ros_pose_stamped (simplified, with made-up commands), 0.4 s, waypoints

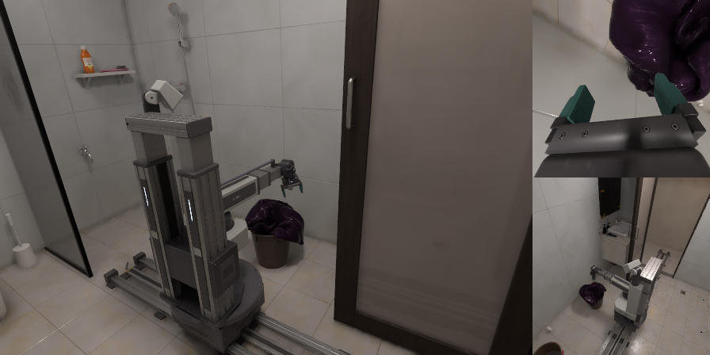R 644 -67 468, 19 -7 -98, -63 76 -18, 94. Base. Camera -798 -859 1228, 77 52 -37, 54 -84 -5
pose: {position: {x: 0.6442, y: -0.0672, z: 0.4684}, orientation: {x: -0.340, y: 0.934, z: -0.066, w: 0.080}}
gripper: {position: 0.0940}
base: {forward: 0.0000, left: 0.0000, turn_left: 0.000}

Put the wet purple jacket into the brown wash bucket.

pose: {position: {x: 0.6443, y: -0.0673, z: 0.3653}, orientation: {x: -0.341, y: 0.935, z: -0.063, w: 0.077}}
